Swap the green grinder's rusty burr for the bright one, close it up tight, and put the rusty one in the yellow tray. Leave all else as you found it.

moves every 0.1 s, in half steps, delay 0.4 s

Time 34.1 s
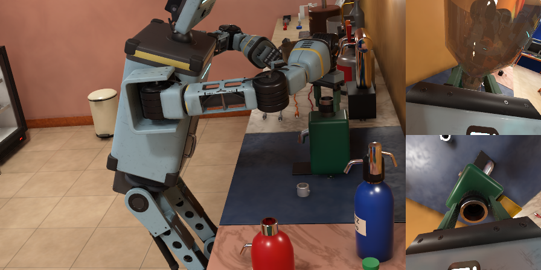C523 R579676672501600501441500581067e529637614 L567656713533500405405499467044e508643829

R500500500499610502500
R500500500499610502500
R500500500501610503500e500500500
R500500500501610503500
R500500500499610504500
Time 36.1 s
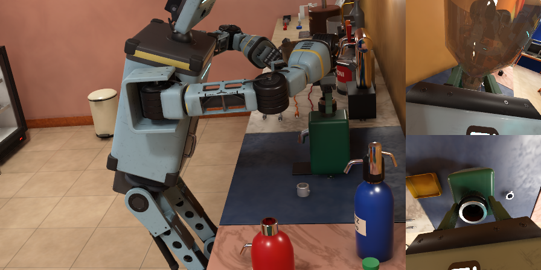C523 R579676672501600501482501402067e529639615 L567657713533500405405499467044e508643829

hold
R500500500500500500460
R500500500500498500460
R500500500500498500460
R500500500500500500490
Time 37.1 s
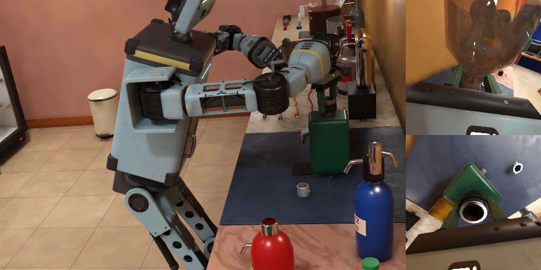C523 R579676672501600501434501425058e529639615 L567656713533500405405499467044e508643829

R500500500503390497500
R500500500503390497500
R500500500503390497500
R500498500505390497500e497496491
R498498499505390497500
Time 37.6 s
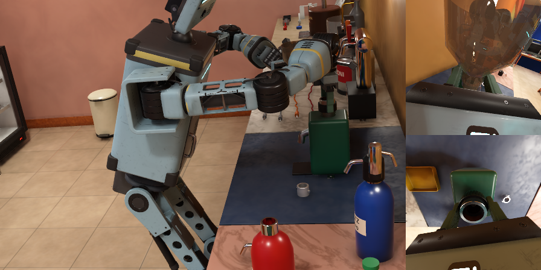C523 R579676672500600500515500401058e529638615 L567656713533500405405499467044e508643829

R498498499503390497500
R501498498503390499500
R501498498503390499500e499496497
R501498498503390497500
R501498498503390497500
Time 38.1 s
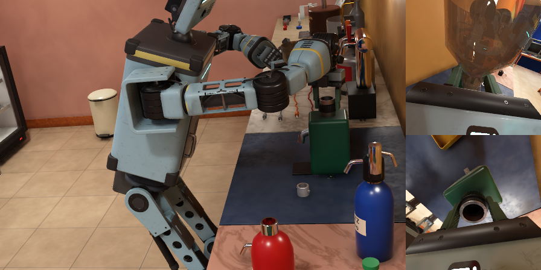C523 R579676672501600500592499461058e529637615 L567656713533500405405499467044e508643829

R501498498501392496500
R501498498502390494500e501494496
R501498498504390495500
R503498499504390495500
R503498499506390495500
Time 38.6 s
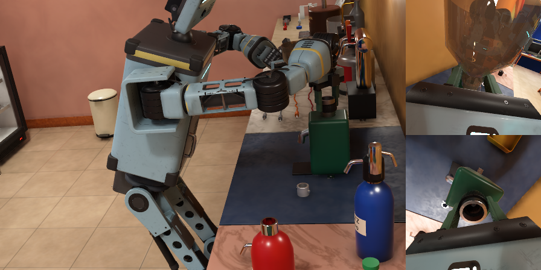C523 R579676672499600501581500559058e529637615 L567656713533500405405499467044e508643829

R502498501506390495500e495498488
R502498501506390495500
R502498501508404496500
R502498501507444498500
hold
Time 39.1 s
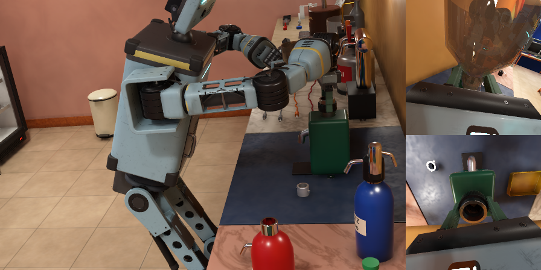C523 R579676672499600499491501600058e529637616 L567656713533500405405499467044e508643829

hold
R502498501504500501510
R502498501504500501509
hold
R500500500504502501500
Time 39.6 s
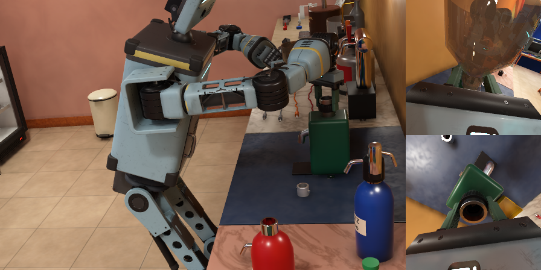C523 R579676672501600499440501580058e529636615 L567656713533500405405499467044e508643829

hold
R498500499500534500500
R497500501499578502500e499498497
R500500500499602502500
R500500500499608502500
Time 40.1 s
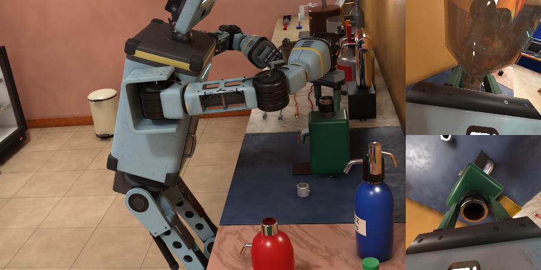C523 R579675672501600501440499580067e529636614 L567656713533500405405499467044e508643829

R500502500499610502500e500500500
R500502500499610502500
R500500500499610502500
R500500500501610504500
R500500500501610504500e500498500
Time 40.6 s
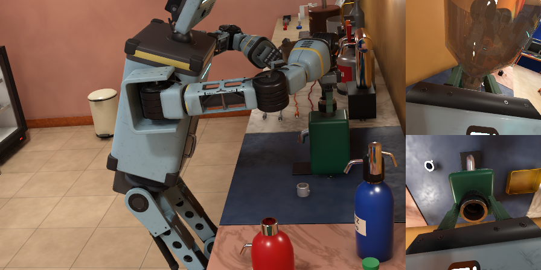C523 R579676672501600501514499599067e529637614 L567656713533500405405499467044e508643829

R500500500499610502500
R500500500497610501500
R498500499499610502500
R500500500499610502500e500498500
R500500500501610504500
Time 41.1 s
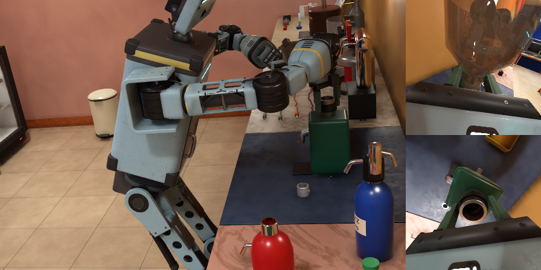C523 R579676672500600502592499539067e529637614 L567657713533500405405499467044e508643829

R500500500501610503500
R500502500499610502500e500502500
R500500500499610504500
R500498500499610504500
R500502500499610502500e500500500
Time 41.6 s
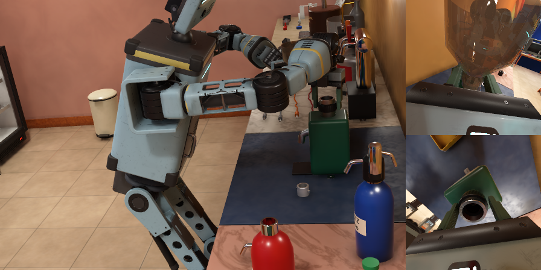C523 R579676672500600502581501442067e529637614 L567656713533500405405499467044e508643829

R500500500499610502500
R500498500499610502500
R500500500499608502500
R500500500499576502500e501500498
R498502499500534500500
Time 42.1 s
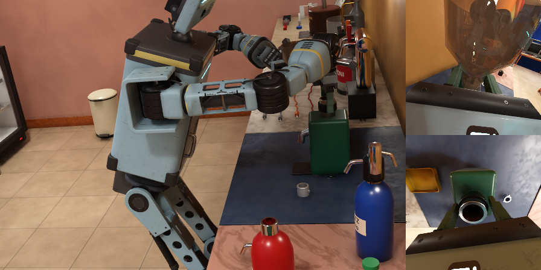C523 R579676672501600501492501400067e529638615 L567656713533500405405499467044e508643829

R500500500500508500500
R500498500500500500460
R500500500500498500460
R500500500500500500460
R500500500500500500490
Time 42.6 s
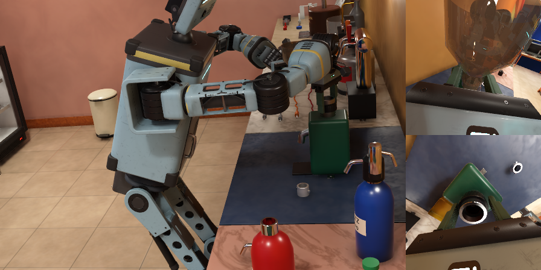C523 R579676672501600501432501426067e529639614 L567657713533500405405499467044e508643829

R500500500500498500490
R500500500500466500490
R500500500501424498500
R500500500501398498500
R500500500501392496500e497494495
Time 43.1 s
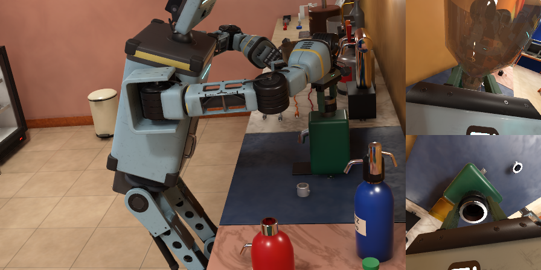C523 R579676672501600501433501426059e529638615 L567656713533500405405499467044e508643829

R500500500503390497500
R500500500503390497500
R500500500503390497500
R500500500503390497500
R500500500503390499500e499494496
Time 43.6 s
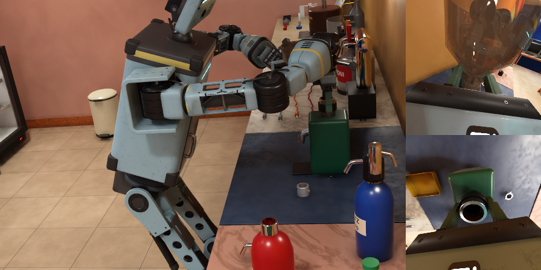C523 R579676672500600500504500400059e529638615 L567656713533500405405499467044e508643829

R500500500503390499500
R500498500503390499500
R501498498501390498500
R501498498501390496500e499496497
R500498500501390496500
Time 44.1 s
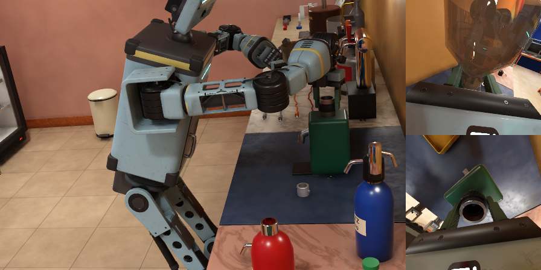C523 R579676672501600501588500452059e529637615 L567657713533500405405499467044e508643829

R500498500501390496500
R500498500502390494500
R500498500504390495500e499496491
R500498500504390495500
R500498500504390495500
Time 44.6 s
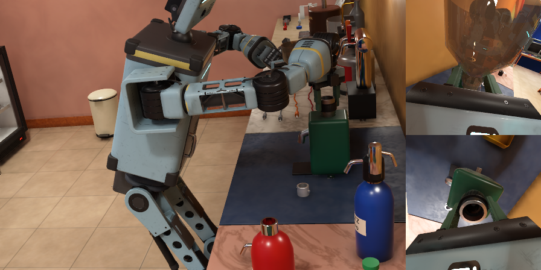C523 R579676672499600501587500550059e529637615 L567656713533500405405499467044e508643829

R500498500506390495500
R500498500505390497500e498498493
R500498500505392497500
R501496498504424499500
R500496500500466500500
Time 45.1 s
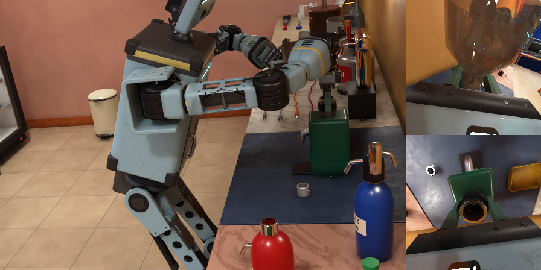C523 R579675672500600499502501600059e529636615 L567656713533500405405499467044e508643829

R500494500
hold
hold
R500474500
R501448498500502500500
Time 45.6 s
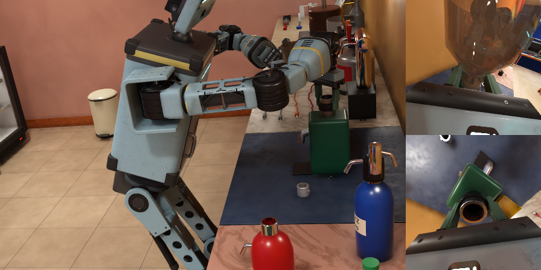C523 R579675672501600501440499580059e529636614 L567656713533500405405499467044e508643829

R500434494500512500500
R498438480500524500500e494458492
R495456448500536500500e484456457
R491484415499548502500e477476428
R491520403499558502500e475506419
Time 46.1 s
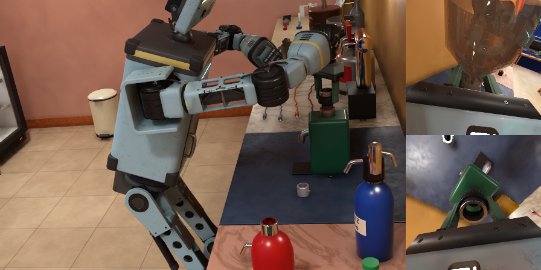C523 R579667672501600501441500581059e529633615 L567656713533500405405499467044e508643829

R491548411499564502500e476526425
R491576434499566502500e478540438
R494594452497566501500e483548455
R494602460497566501500e484552464
R495600463499566502500e483550467
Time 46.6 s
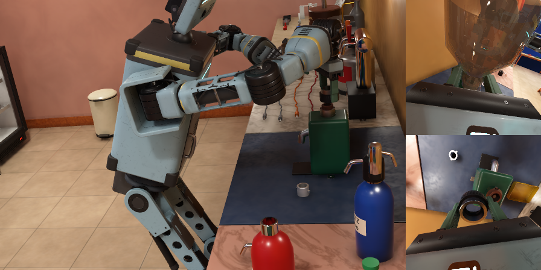C523 R577663654501600501480499598059e524627602 L567656713533500405405499467044e508643829

R495600463499566502500e482548471
R493602462497566501500e481558475
R493600462498566499500
R493600462500566500500
R495598463500562500500
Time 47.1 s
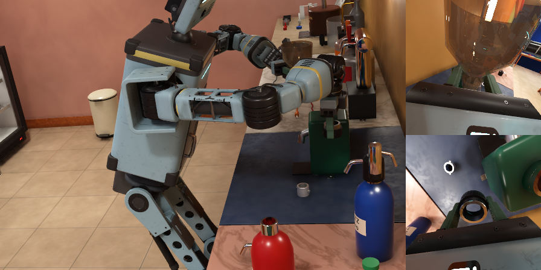C523 R576689641500600500541500591059e519639589 L567656713533500405405499467044e508643829

R494596465500554500500
R494584473500542500500
R497568482500530500500
R499548491498516499500
R498532499
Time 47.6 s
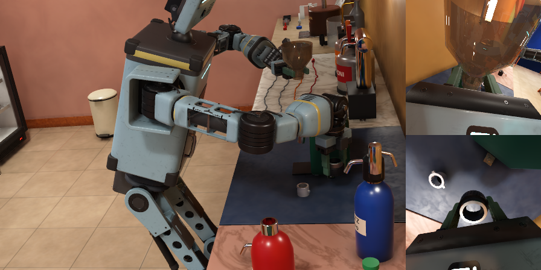C523 R574716631500600500586500552059e514654584 L567656713533500405405499467044e508643829

R500516500
hold
R500502500
hold
R500502500499500502519
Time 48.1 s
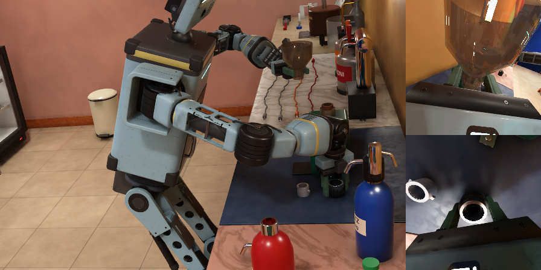C523 R574731628500600500594500534059e511663584 L567656713533500405405499467044e508643829

hold
hold
hold
R500494500
R500472500e502480492
R502444501501502498500
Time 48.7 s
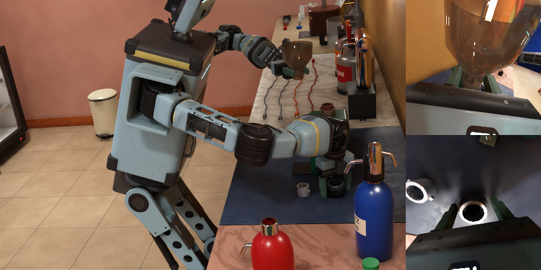C523 R574731628500600500594500535078e512663584 L567657713533500405405499467044e508643829

R502422507500512500500
R502410513500526500500
R505404523500542500500
R505402531499556502478e519456514
R506402535499566502500e521454519
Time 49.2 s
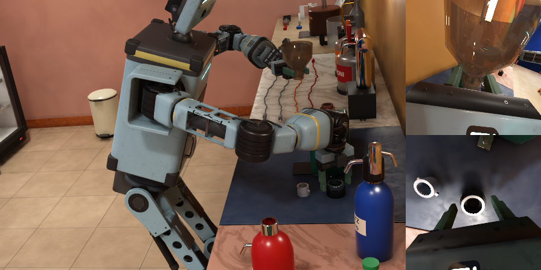C523 R574723628500600500594500533078e512660583 L567656713533500405405499467044e508643829

R507400536499574502500e521454521
R506402535499576502500e521456526
R506400535499576502500e520454529
R506404542499578502500e520452536
R507414551499578502500e522454543
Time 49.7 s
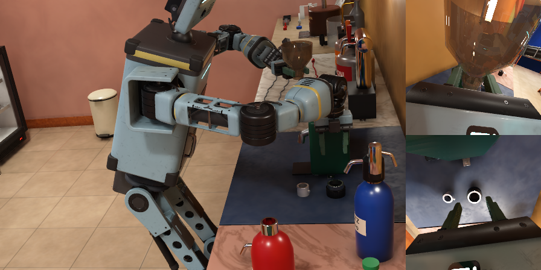C523 R575696635500600500599500485056e515648585 L567656713533500405405499467044e508643829

R509432570499576502500e527460559
R510454587499576502500e526454569
R511476598498570499500e524460575
R510492593498562499500e522478576
R507500576500550500500
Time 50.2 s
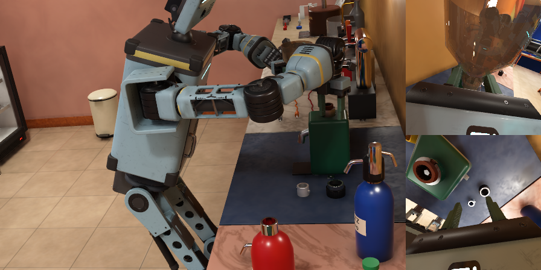C523 R576671647499600500564501423056e521636594 L567657713533500405405499467044e508643829

R506498552500536500500
R502502526500518500500
R501500509
hold
R500500500
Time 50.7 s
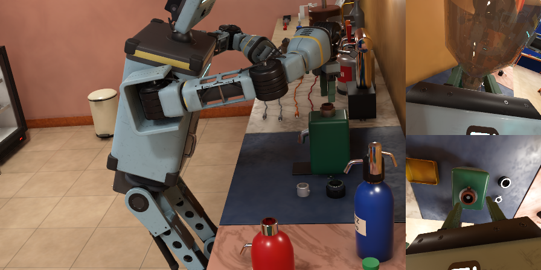C523 R579666670499600500513500401056e528628613 L567656713533500405405499467044e508643829

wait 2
R498518499
R497536501501500498500
R498540499
R500532500
R500518500
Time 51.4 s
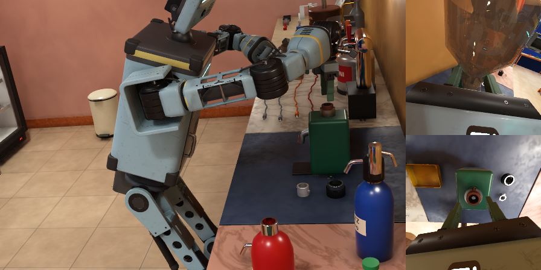C523 R579667672499600500508500400056e528628616 L567656713533500405405499467044e508643829

hold
hold
R500500500500502500460
R500500500500502500460
R500500500500500500460
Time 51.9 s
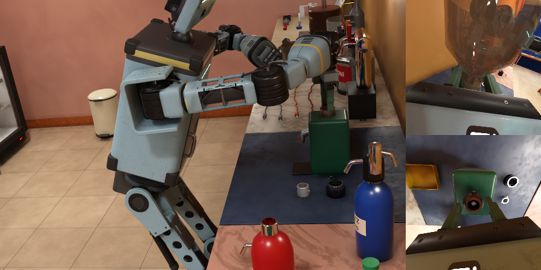C523 R579675672500600500508500400056e528633615 L567656713533500405405499467044e508643829

R500500500500498500461
hold
hold
R500478500
R500458500
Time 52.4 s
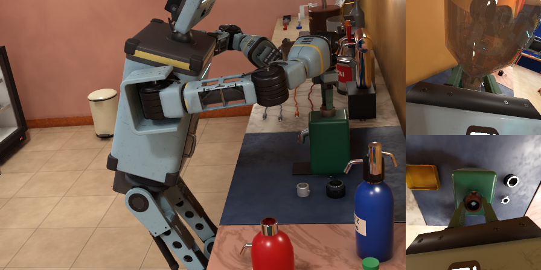C523 R579675672500600500508500400036e528633615 L567656713533500405405499467044e508643829

R500444500
R493446502e497466503
R467452506500502500500e493470487
R438464512500504500500e491482474
R415480517502506501500e489490463
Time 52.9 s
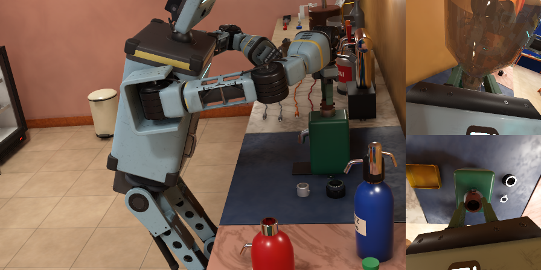C523 R579669672500600500508500400036e528631615 L567656713533500405405499467044e508643829

R404500520502508501500e487480462
R404524520499510502500e488486467
R410544520499510502500e493506475
R423568518501510503500
R437584514501510503500
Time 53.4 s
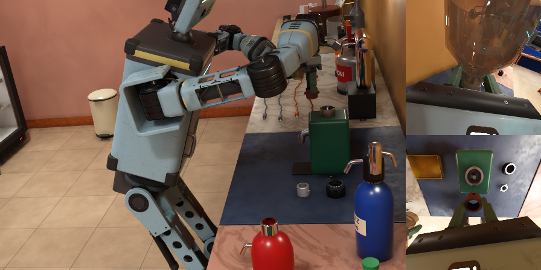C523 R564661675501600501505501400036e526625611 L567657713533500405405499467044e508643829

R446588512499510502500
R448592511499510502500
R448592511500510500500
R448592511500510500500
R448590511500510500500
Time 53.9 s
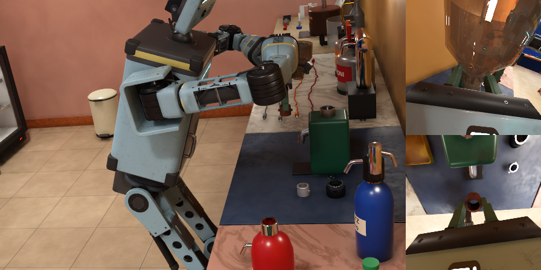C523 R543677679500600500495500400036e525628604 L567656713533500405405499467044e508643829

R448590511500510500500
R448590511500508500500
R451588510500508500500
R462576509502506501500
R477560505502504501500
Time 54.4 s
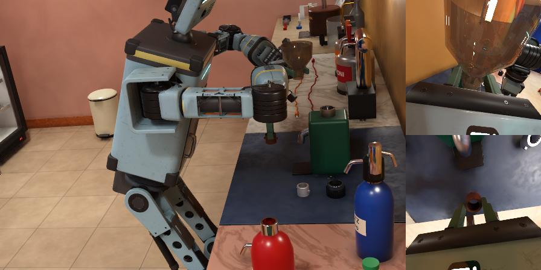C523 R530702682500600500486500401036e526642604 L567656713533500405405499467044e508643829

R489544501500502500500
R496532499
R500516500
hold
hold
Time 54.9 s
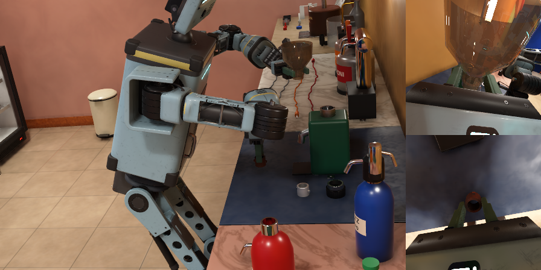C523 R520723684500600501480501402036e525656607 L567656713533500405405499467044e508643829

R500500500
R500502500
R500504500
R500506500
R500506500
R500498500
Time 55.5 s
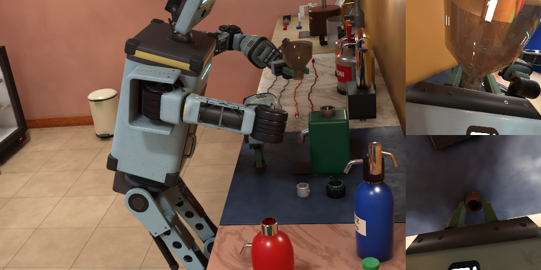C523 R520726684500600500480500402036e524659607 L567656713533500405405499467044e508643829

hold
hold
R500500500
hold
hold
R500500500500500500520
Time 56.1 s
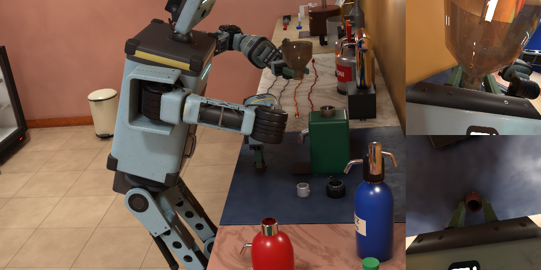C523 R520727684500600500480500402036e524660608 L567657713533500405405499467044e508643829

hold
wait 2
R500496500
R500474500500502500500
R502448501
R502422501500502500500
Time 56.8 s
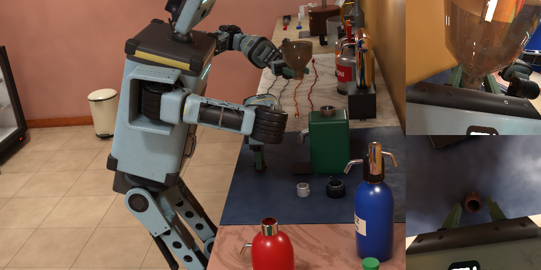C523 R520727684500600500480500402056e524660608 L567656713533500405405499467044e508643829

R500404500499504502500
R501396498499504502500e508436496
R500394500500504500500
R502392501500506500500
R502394501499506502500
